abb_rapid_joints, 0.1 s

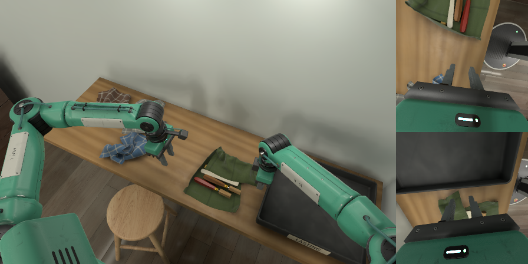R joints 113 36 -122 98 -73 71 -42, 611 -202 71, 0 -1 -100, -100 -9 0, 34. L joints 91 42 -85 112 96 -85 -19, 529 123 109, 1 -18 -98, -100 0 -1, 35. Torso joints 575. Base. Camera 133 -191 927, 53 26 -80, 44 -90 0
T_ROB_R: MoveAbsJ [113.4,36.0,-122.0,97.5,-73.2,70.9,-41.9], vmax, fine, tool0;
T_ROB_R: g_MoveTo 34.0;
T_ROB_L: MoveAbsJ [90.9,41.6,-84.6,112.1,95.7,-85.4,-19.2], vmax, fine, tool0;
T_ROB_L: g_MoveTo 34.8;
Set_torso [574.6];
Set_base [0.0,0.0,0.0];

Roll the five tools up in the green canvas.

T_ROB_R: MoveAbsJ [110.7,33.7,-121.6,94.4,-74.0,69.8,-44.8], vmax, fine, tool0;
